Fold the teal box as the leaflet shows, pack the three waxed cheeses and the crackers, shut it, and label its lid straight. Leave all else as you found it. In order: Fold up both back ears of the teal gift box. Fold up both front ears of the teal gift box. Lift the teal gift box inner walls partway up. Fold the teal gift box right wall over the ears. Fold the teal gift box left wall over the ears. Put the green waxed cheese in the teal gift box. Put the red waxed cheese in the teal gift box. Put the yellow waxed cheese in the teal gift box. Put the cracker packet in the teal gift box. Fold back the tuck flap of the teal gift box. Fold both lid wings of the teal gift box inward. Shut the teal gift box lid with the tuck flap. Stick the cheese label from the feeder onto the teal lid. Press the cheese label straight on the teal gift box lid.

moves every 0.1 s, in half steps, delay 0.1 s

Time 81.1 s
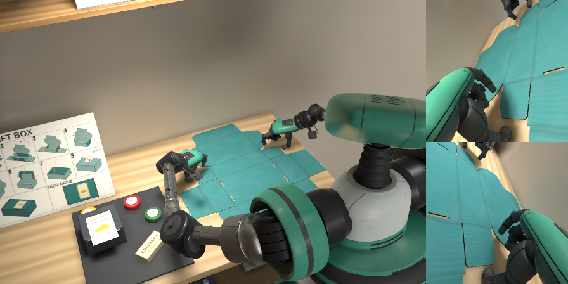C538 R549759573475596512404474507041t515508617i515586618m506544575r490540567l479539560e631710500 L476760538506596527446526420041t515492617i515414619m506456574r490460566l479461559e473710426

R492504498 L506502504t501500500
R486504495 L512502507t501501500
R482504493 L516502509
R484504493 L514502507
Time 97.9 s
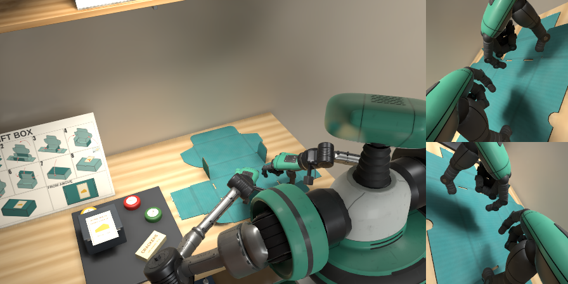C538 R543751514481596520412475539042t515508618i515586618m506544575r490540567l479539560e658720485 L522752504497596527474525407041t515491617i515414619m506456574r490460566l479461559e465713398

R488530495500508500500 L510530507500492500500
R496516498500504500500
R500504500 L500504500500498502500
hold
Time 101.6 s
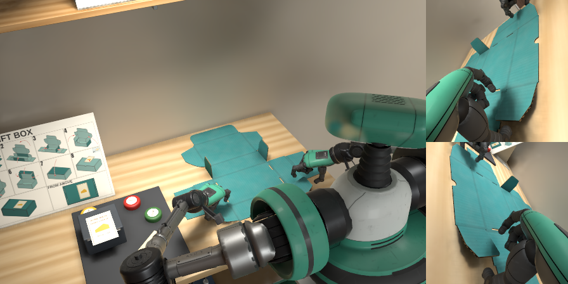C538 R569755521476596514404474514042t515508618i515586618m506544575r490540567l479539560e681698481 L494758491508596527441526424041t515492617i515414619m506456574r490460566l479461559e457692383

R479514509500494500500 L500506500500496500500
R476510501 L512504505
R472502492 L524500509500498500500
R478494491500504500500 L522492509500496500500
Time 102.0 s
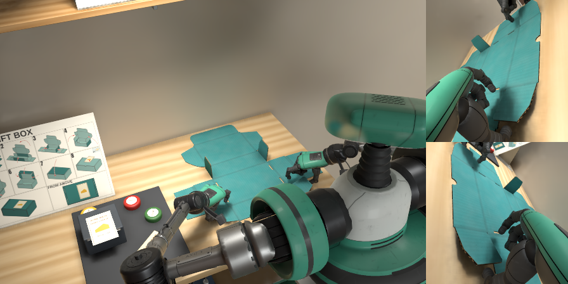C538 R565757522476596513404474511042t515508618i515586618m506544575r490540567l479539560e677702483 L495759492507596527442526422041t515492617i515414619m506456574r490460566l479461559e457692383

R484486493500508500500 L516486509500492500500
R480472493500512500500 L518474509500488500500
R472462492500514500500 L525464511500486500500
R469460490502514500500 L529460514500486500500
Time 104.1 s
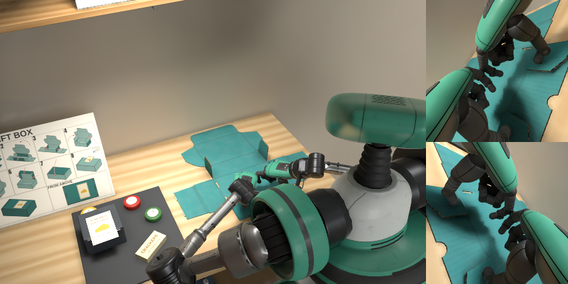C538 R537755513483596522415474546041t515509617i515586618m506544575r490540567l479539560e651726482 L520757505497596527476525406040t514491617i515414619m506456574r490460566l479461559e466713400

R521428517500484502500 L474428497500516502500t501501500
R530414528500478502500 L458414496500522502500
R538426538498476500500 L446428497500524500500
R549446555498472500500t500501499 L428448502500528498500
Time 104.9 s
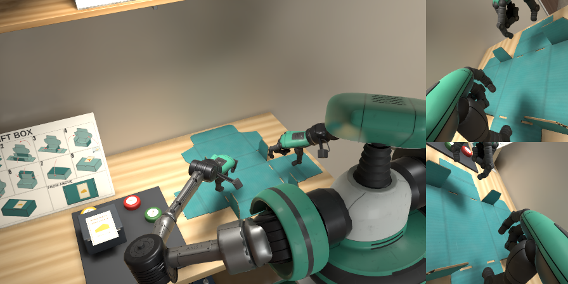C538 R551737528477596516405475519041t515508617i515586618m506544575r490540567l479539560e665707491 L499738506504596527449525418041t516492617i515414619m506456574r490460566l479461559e456694394

R566518576498466502500 L399516506500534500500
R564526570500466502500 L406524503500534500500
R565534562500470500500 L410534499502530500500
R565546550500478500500 L418548491502520500500
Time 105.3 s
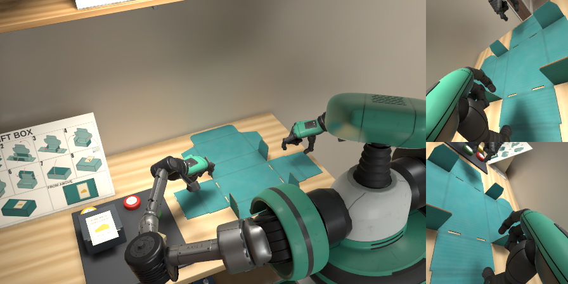C538 R565740544474596510404474496041t515508617i515586618m506544575r490540567l479539560e666704491 L479742507510596525431525432041t516492617i515414619m506456574r490460566l479461559e457695396

R562554540500488500500 L429554486500512500500
R539538522 L457538488
R516516507500498498500
L498500498
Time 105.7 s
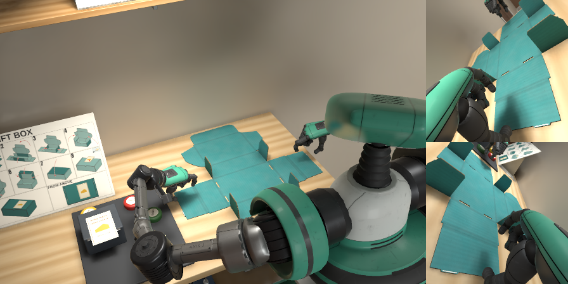C538 R576750552473596506405474486041t515508617i515586618m506544575r490540567l479539560e665706491 L465751504514596524425526439041t516492617i515415619m506456574r490460566l479461559e459700400

hold
R498504500 L500504500
R496528500 L508526504
R494550498 L514548507
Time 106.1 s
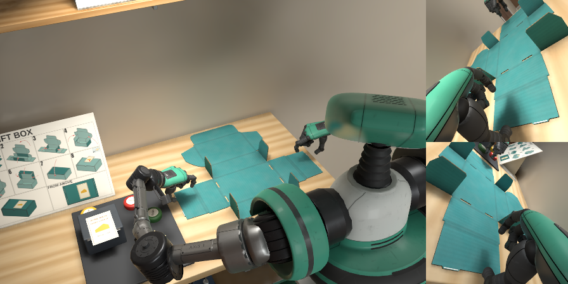C538 R576750552473596506404474486041t515508617i515586618m506544575r490540567l479539560e664706491 L465752504513596524425526439041t516492617i515414619m506456574r490460566l479461559e459700400

R492548496 L516548507e507514510
R492530498 L512530505
R488512495 L512510505
R486504493 L514504503
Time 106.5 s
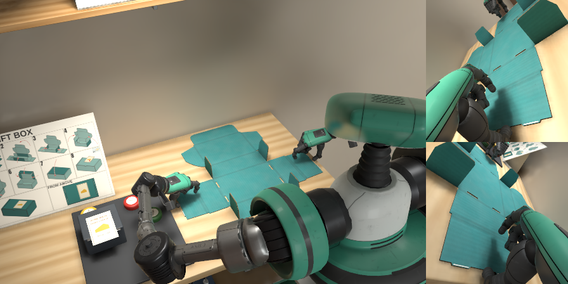C538 R575758552473596506404474486041t515508617i515586618m506544575r490540567l479539560e662710491 L468760505513596524425526439041t516492617i515414619m506456574r490460566l479461559e460702402

R488502493t500500501 Lt500500501
L506504502
hold
Rt502502500
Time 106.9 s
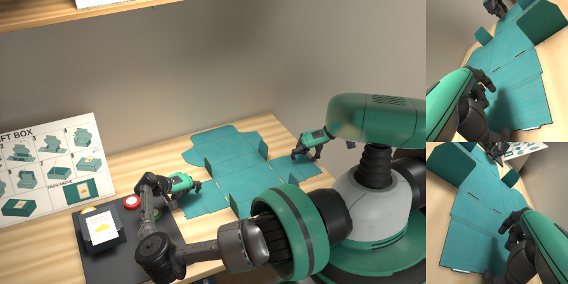C538 R573758551474596507404475486043t513506617i515586618m506544575r490540567l479539560e661710491 L469760506513596524425525439042t514493618i515414619m506456574r490460566l479461559e460702402

R496502500 L504504502
R496494498t503503500 L506496502
R494484498 L506486502t501498499
R492474498 L506476502
R492468496t502504499 L510468503t502496499
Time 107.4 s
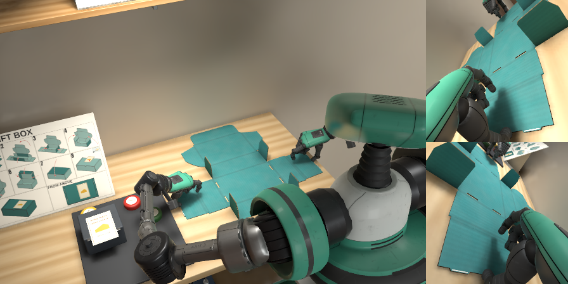C538 R573757551474596507404475486043t515506618i515586618m506544575r490540567l479539560e662710491 L469759506512596524425525439043t514494618i515414619m506456574r490460566l479461559e460702402

R490468493 L514466503
R486468493t502505498 L516468505
R482470493 L518470507t503494499
R482474491t502506498 L518474507t503494498
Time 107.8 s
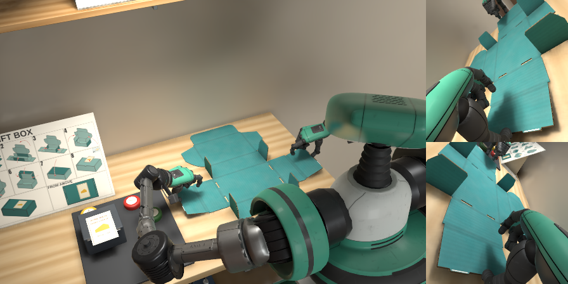C538 R572751550474596507404475486044t515506618i515586618m506544575r490540567l479539560e662708491 L470753506512596524424525439044t514495618i515414619m506456574r490460566l479461559e459700401

R488482493 L512482505t503494498
R496492498 L506492500t503494498
R508500502 L494500496
R520508507t502504499 L482508491
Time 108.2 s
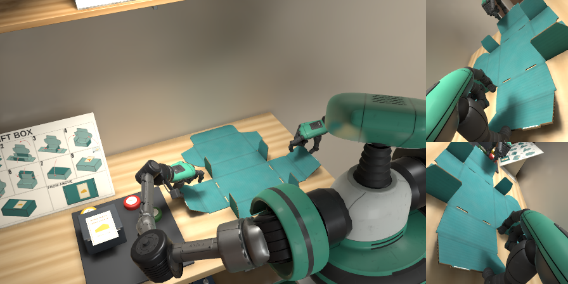C538 R571747550474596507404475485041t515509617i515586618m506544575r490540567l479539560e662707492 L472749507512596524424525439041t515492617i515414619m506456574r490460566l479461559e459699401

R529520512t501500500 L473520488t500501501
R529530514t499497501 L471530488t499503501
R522540509e502506496 L478540491t498503501
R512542505t499498501 L486540495
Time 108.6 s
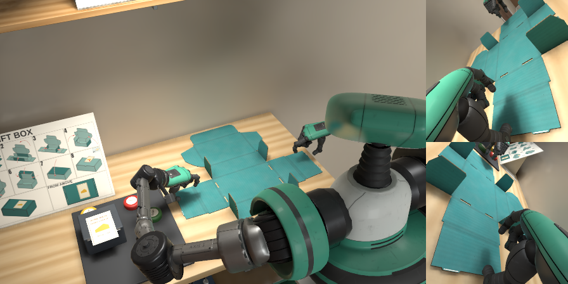C538 R575751552473596507404474486039t516510617i515586618m506544575r490540567l479539560e663708491 L467753505513596524425525439040t516490617i515414619m506456574r490460566l479461559e459700401

R506528502 L494528498
hold
R502500500
hold
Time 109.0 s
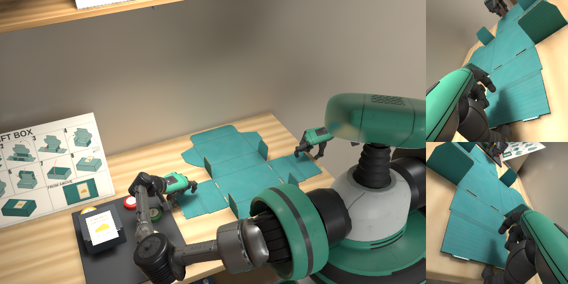C538 R577757553473596506404474486041t516508618i515586618m506544575r490540567l479539560e663709491 L465758504514596524425526439041t515491617i515414619m506456574r490460566l479461559e460702401

L500500500
hold
R494504496 L502504502
R484510491 L508510504500502500500e502498506
R479512487 L514512507
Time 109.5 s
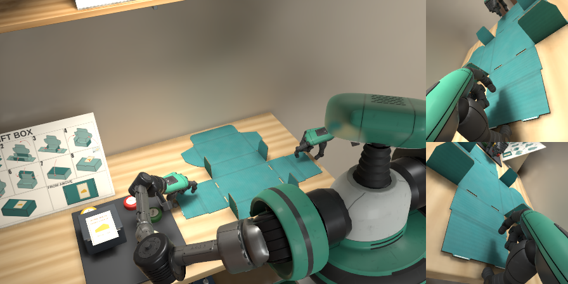C538 R577757552473596507404474486041t516508618i515586618m506544575r490540567l479539560e663709491 L466759504513596524425526439041t515491617i515414619m506456574r490460566l479461559e460702401

R477508489 L518506509
R482504493 L518504505
R488504495t500501500
hold
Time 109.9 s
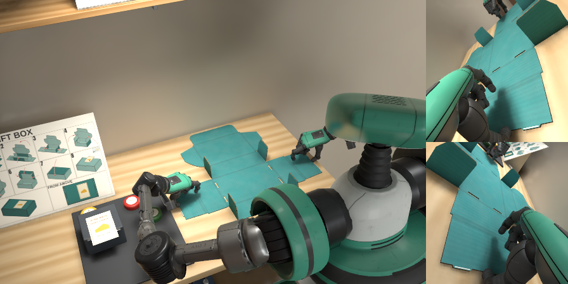C538 R573758550474596507404475486043t514507617i515586618m506544575r490540567l479539560e662710491 L468760506513596524424525440042t514493617i515414619m506456574r490460566l479461559e460702403

R494504498 Lt502499500
Rt501503500 Lt503498500
R496500498 L504500502
R496490498t502504499 L504490502
R494478498 L506480502t503497500
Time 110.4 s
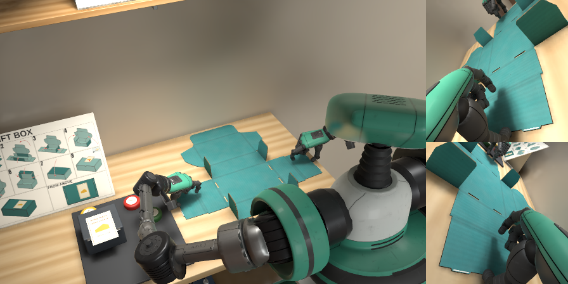C538 R573758550474596507404475486043t514506618i515586618m506544575r490540567l479539560e662710491 L469759506513596524424525440043t514493617i515414619m506456574r490460566l479461559e460702403

R490468497 L508470502
R486466493t502504499 L514466503t503496499
R484466491 L518466505
R480468491t503505499 L522468507t503495498
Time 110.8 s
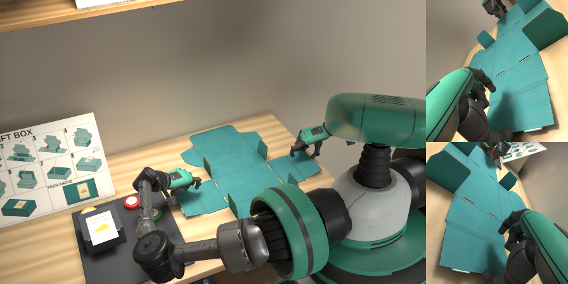C538 R572753550474596507404475485043t514506618i515586618m506544575r490540567l479539560e662708491 L469755506513596524424525440044t514494618i515414619m506456574r490460566l479461559e460701402

R474470491500502500500 L526472509498500500500t503494498
R476480491t503506498 L526480509t503493498
R482490491498500500500
Rt503507498 L512502503500500498500t504493498
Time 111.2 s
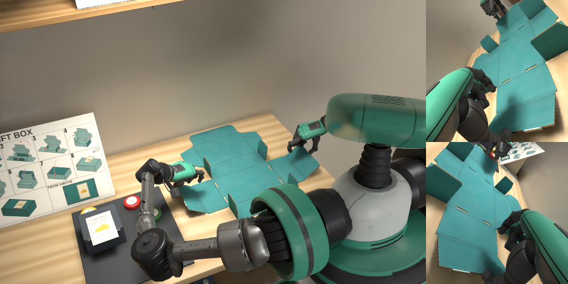C538 R569747549475597508404476486043t514506618i515586618m506544575r490540567l479539560e662707492 L472748507511597523424523440044t514494617i515414619m506456574r490460566l479461559e459699402

Rt504506499 Lt504493498
L510506503t504493499
hold
hold
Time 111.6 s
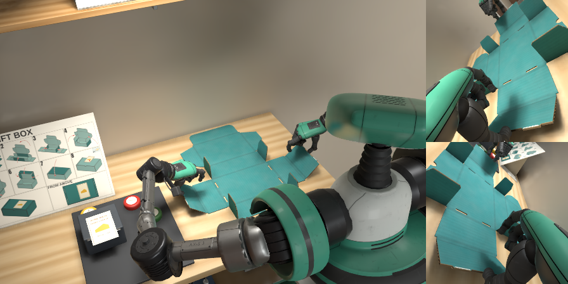C538 R569746549476597508404477486041t514508617i515586618m506544575r490540567l479539560e662706493 L472747507510597523424522440042t514492617i515414619m506456574r490460566l479461559e459698402

R484502493500500502500t504505499 L518502507500500498500t504493499
R478496491500500500500t505505499 L526496509498500500500
R473494488498500498500 L529494512t504493498
R475496489498500498500 L527498512498500498500
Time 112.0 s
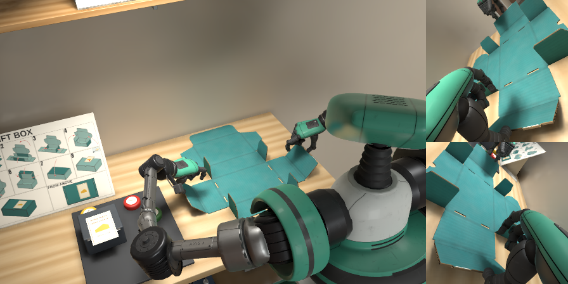C538 R567745548477597508403478486041t514509617i515586618m506544575r490540567l479539560e662706493 L474745508509597522423521439041t515491617i515414619m506456574r490460566l479461559e459698403

R480500493 L520504507498500498500
R490504495 L512508503t504497500
R500504500t505502500 L502508500t504500501
R508504502t504501501 L494506496
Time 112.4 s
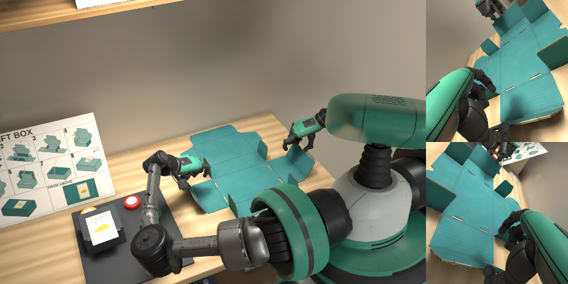C538 R565743547479597508403480485039t515511616i515586618m506544575r490540567l479539560e660705494 L476744509508597521423519439037t515488616i515414619m506456574r490460566l479461559e458697404

R518504507498500504500t504500501 L482506491502500496500t504500501
R529504512t502500501 L471508486502500494500
R541514516500502506500t497497500 L459514482504500496500t498503501
R545528517500500506500e521500487 L457528480504500496500t496503500e499502488
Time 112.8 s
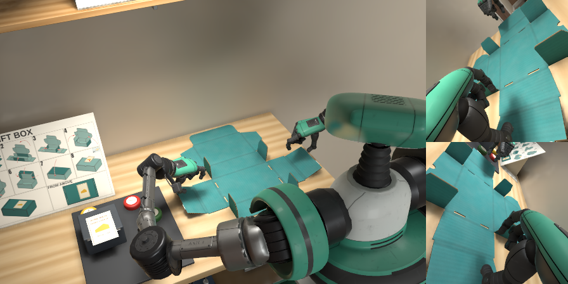C538 R569744549477597507404478485039t519511617i515586618m506544575r490540567l479539560e662705493 L472746507511597522424522439038t519489617i515414619m506456574r490460566l479461559e458698402

R539548514500500506500t497498500 L463546484502500496500
R529558514500500504500 L471556488502500496500t498501500
R516542507 L484542495
R506516502
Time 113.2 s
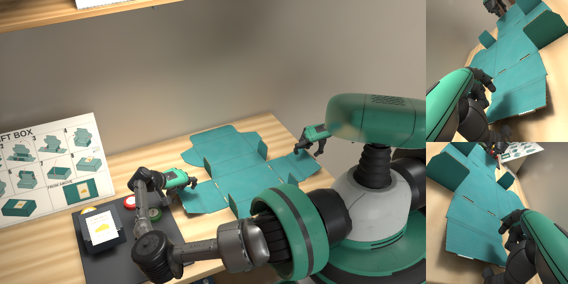C538 R576754552473596507404474486041t515508617i515586618m506544575r490540567l479539560e664707491 L465755504513596524424525440041t515492617i515415619m506456574r490460566l479461559e459700401

R500500498500500500500
L500498498
hold
R500500500
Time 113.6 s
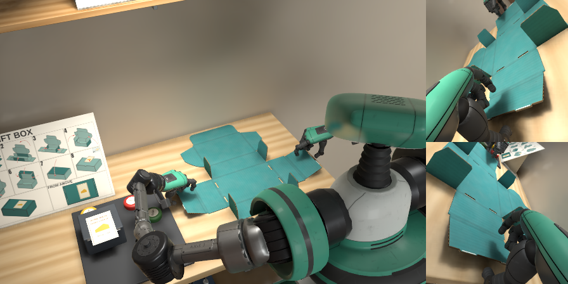C538 R576754552473596507404474486041t515508617i515586618m506544575r490540567l479539560e664708491 L465756504513596524424525440041t515492617i515414619m506456574r490460566l479461559e459701401

R496498500 L502498502
R488494497 L506490504
R482492495 L510486505
R482494495 L510490505
R486498495 L512498505
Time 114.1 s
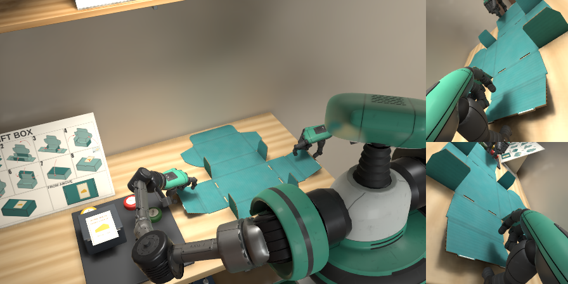C538 R574754551473596507404474486041t515508617i515586618m506544575r490540567l479539560e663708491 L466754505513596524424525440041t515492617i515414619m506456574r490460566l479461559e459700401

R488500495 L512502507
R490502495 L510504505
hold
hold
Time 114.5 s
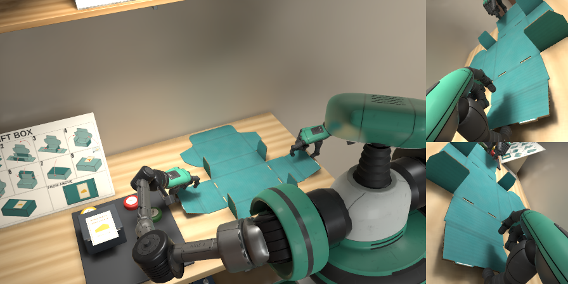C538 R572754550473596507404474486042t515508617i515586618m506544575r490540567l479539560e662708491 L468754506513596524424525440042t515492617i515414619m506456574r490460566l479461559e459701402

R498500500 L502500500
hold
R496500500 L504498500t501499500
R494498498t500502500 L506498502
R490490495 L510492505
R484480493 L516484507
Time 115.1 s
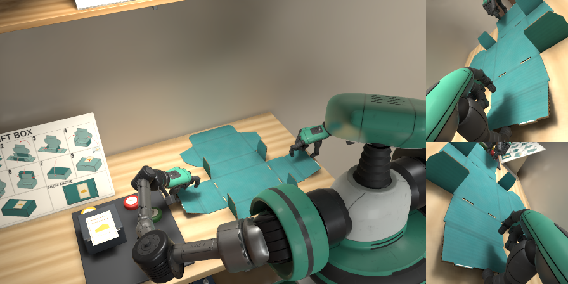C538 R572753550473596507404475486043t515507618i515586618m506544575r490540567l479539560e662708491 L468754506513596524424525440042t514493618i515414619m506456574r490460566l479461559e459701402

R480472491t501503499 L520476507
R478468491 L520472507
R476470491t501500500 L524470509
R471472488500500498500 L527472512498498502500
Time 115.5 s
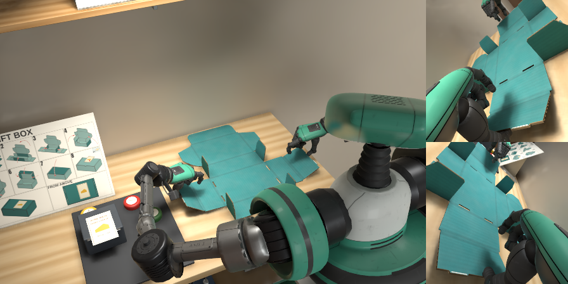C538 R568749549473596507404474486040t515509617i515586618m506544575r490540567l479539560e662707492 L472750507513596524424525440041t515492617i515414619m506456574r490460566l479461559e459700402

R469478486500500494500t500499500 L531478512496500504500
R465482484500500492500 L533484514496500506500
R463488486500500492500 L535490516496500506500e499488518
R463492486500500492500 L537494516494500508500t500500499
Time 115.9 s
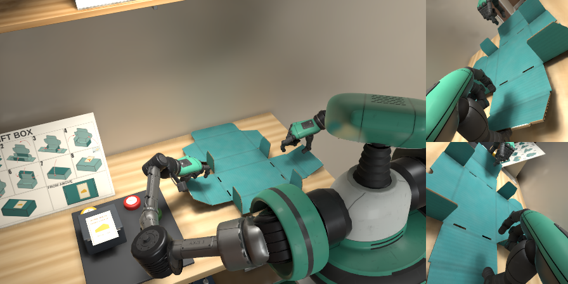C538 R562744546477597507404478486041t515509617i515586618m506544575r490540567l479539560e659706495 L478745510511597522423522439041t515492617i515414619m506456574r490460566l479461559e459698404

R463500484503500490500 L537498516494500508500
R463506484503500490500e475494515 L539506514494500508500
R465512484500500492500 L535512514496500506500
R469514486 L533516514
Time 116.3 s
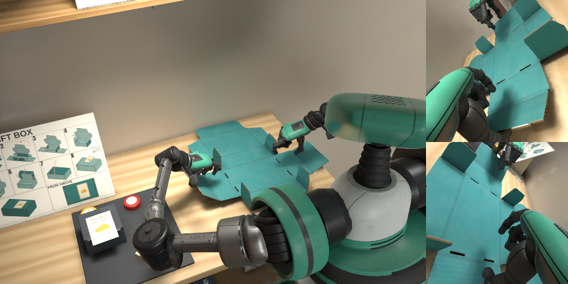C538 R554744543483598508402484485041t515508617i515586618m506544575r490540567l479539560e654706497 L485745513506598517423515439041t515492617i515414619m506456574r490460566l479461559e459697409

R471518486 L529518512t500500501
R473520488 L527518512
R480516491 L520514507
hold
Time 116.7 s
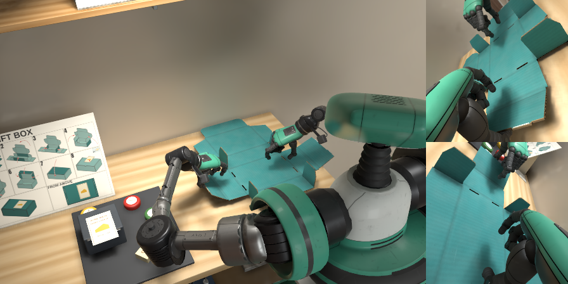C538 R548747540485599508402486486041t515508617i515586618m506544575r490540567l479539560e650707498 L491749516504599516422514439042t515492617i515414619m506456574r490460566l479461559e461699412

R498500500 L502502500
hold
hold
R537492526 L484510495
R575486552500502498500 L471524488500500502500
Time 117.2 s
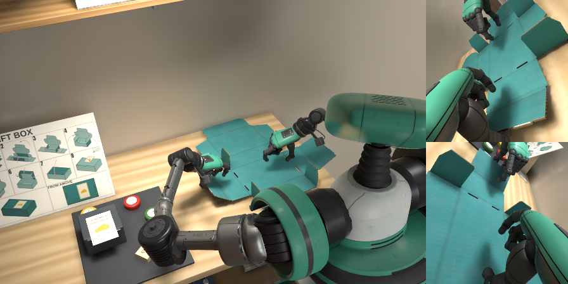C538 R547748540485599508402486486041t515508617i515586618m506544575r490540567l479539560e649708498 L492750516504599517422514439042t515492618i515414619m506456574r490460566l479461559e461699412

R596482568500502496500 L459532482498500504500
R594484565500502496500 L457530480496500506500
R594484565 L438526470496500506500
R595488563500504496500 L420518459496500506500
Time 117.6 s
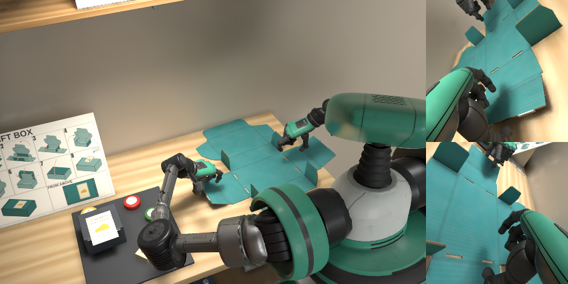C538 R563745552487599509402488487041t515508617i515586618m506544575r490540567l479539560e655704498 L485755513502599515422511438041t515492618i515414619m506456574r490460566l479461559e461700410

R595498559500506496500e522480499 L405512451496500506500
R593514555500510494500e520484497 L409508451496500506500
R587540549500510494500e512496497 L440504467496500504500
R572554540500508494500 L477500487
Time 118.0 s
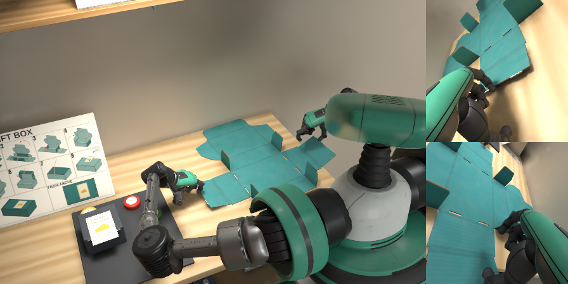C538 R583745564489599509401490491041t515508617i515586618m506544575r490540567l479539560e659701497 L467759504498599513422507438042t515492618i515414619m506456574r490460566l479461559e459699404

R545542523
R516516509
hold
R498498498
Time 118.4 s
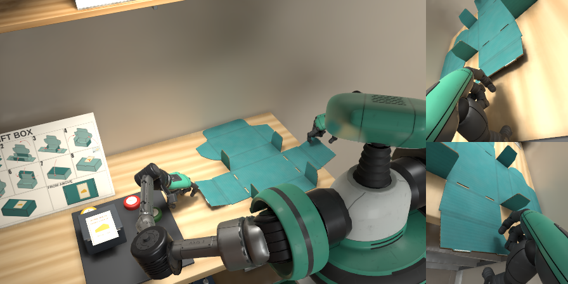C538 R593753570492599509400493494041t515508617i515586618m506544575r490540567l479539560e659702497 L464759502498599511422505438041t515492618i515414619m506456574r490460566l479461559e459698403

L500500500
hold
R496508498500498500500 L502494500
R487520489500494500500 L502486500
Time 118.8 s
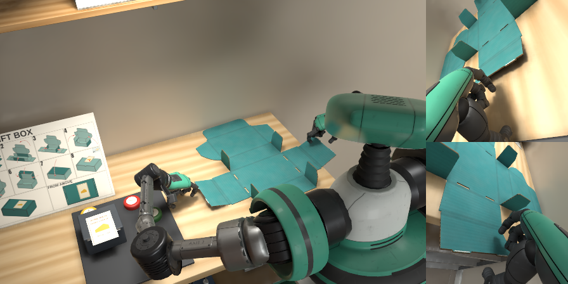C538 R593753570492599510400493494041t515508617i515586618m506544575r490540567l479539560e659702497 L464759502498599511422505438041t515492618i515414619m506456574r490460566l479461559e459698403

R479526483500494498500 L502478500
R473524482 L502476500
R471518484500498498500 L504476502
R465512482500500498500 L504478502e496486500
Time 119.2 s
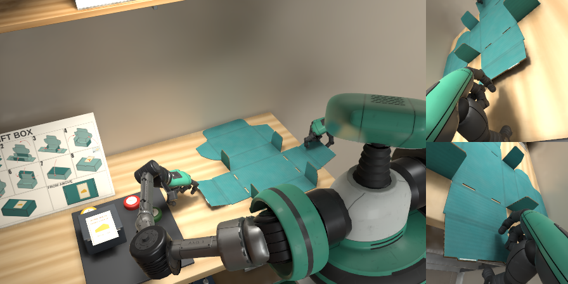C538 R589757567493599510401494491041t515508617i515586618m506544575r490540567l479539560e658704497 L465755502498599511422505438041t515492618i515414619m506456574r490460566l479461559e458697402

R461504476 L504482500
R460500468502498500500
R462500464500496500500 L500498498
R462500462500496500500
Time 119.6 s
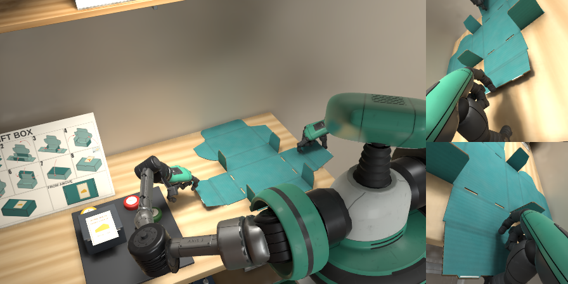C538 R582759563494599510401495490041t515508617i515586618m506544575r490540567l479539560e657705496 L465752503498599511422505438041t515492618i515414619m506456574r490460566l479461559e457695402

R462500462500496500500
R464500462500496500500t500500501
R464498464500496500500
R462498462500496500500
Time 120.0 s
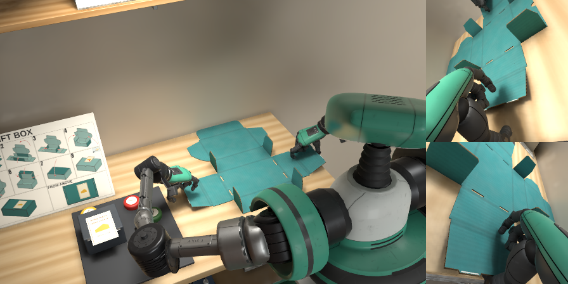C538 R574759555494599510401495488042t515508617i515586618m506544575r490540567l479539560e657707495 L465752503498599511422505438041t515492618i515414619m506456574r490460566l479461559e457695402

R470500470
R485500485e500496502
hold
hold
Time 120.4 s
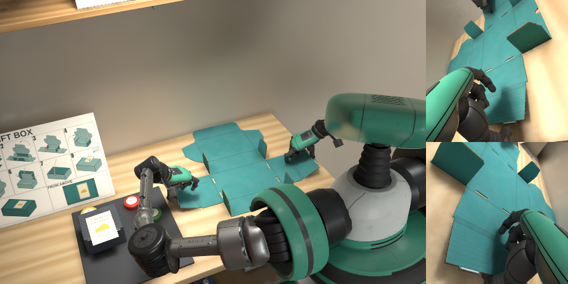C538 R568759549494599510401495486042t515508618i515586618m506544575r490540567l479539560e657707495 L465752503498599511422505438041t515492618i515414619m506456574r490460566l479461559e457695402

hold
R498500498t500500499 L490520529500506502500
R498500496500502500500 L481540555500512502500
L491544552500512500500
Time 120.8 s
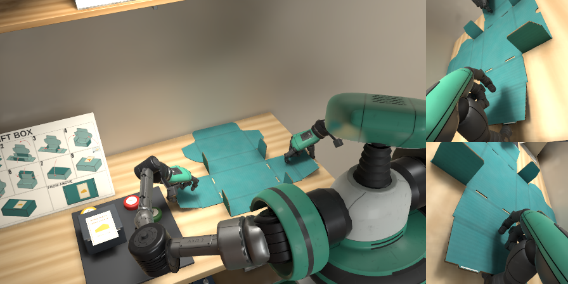C538 R568759549494599510401495486042t515508618i515586618m506544575r490540567l479539560e657707495 L464753504497599512421505439041t515492618i515414619m506456574r490460566l479461559e458696405

R498500500500504500500 L504530528
R498500496500504498500 L517518511
R498498494500504498500 L524510507500500502500
R498498494500504498500 L526504507498500504500
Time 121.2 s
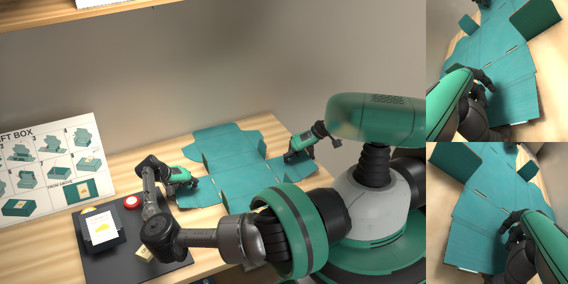C538 R568759549494599510401495488042t515508617i515586618m506544575r490540567l479539560e658707495 L465760512498599511418505443041t515492618i515414619m506456574r490460566l479461559e462700415

R498500496500504500500 L524500509498500504500
R498502498500504500500 L518498507498500506500
R496502498500504498500 L512500503496500506500
R494500496500502496500t500501501 L510500503
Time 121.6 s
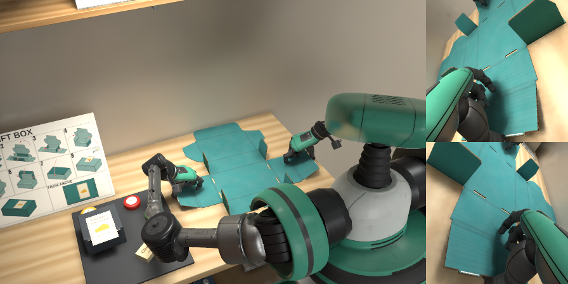C538 R568759548495599510400496491043t515507617i515586618m506544575r490540567l479539560e658707495 L468761513495599510418502443043t515493618i515414619m506456574r490460566l479461559e463700416

R490500495500500494500t501502501
R492500496500500494500 Lt501498499
Rt502503500 Lt501497499
Rt502504499
